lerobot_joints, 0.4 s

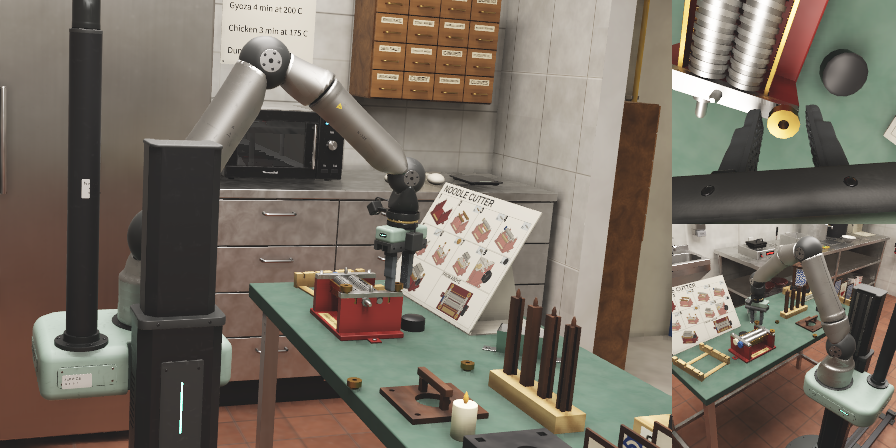R joints 82 25 -14 106 8 50 58, 13 -487 961, 0 0 -100, 37 -93 0, 35. Torso joints 511. Camera -1562 329 1407, 90 -38 -18, -38 -92 7
{"j1.pos": 81.5, "j2.pos": 25.0, "j3.pos": -14.4, "j4.pos": 106.5, "j5.pos": 7.7, "j6.pos": 49.5, "j7.pos": 58.4, "grip.pos": 32, "t1.pos": 510.9}

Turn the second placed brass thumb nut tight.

{"j1.pos": 90.0, "j2.pos": 24.5, "j3.pos": -3.9, "j4.pos": 106.4, "j5.pos": 2.1, "j6.pos": 49.3, "j7.pos": 9.3, "grip.pos": 32, "t1.pos": 510.8}
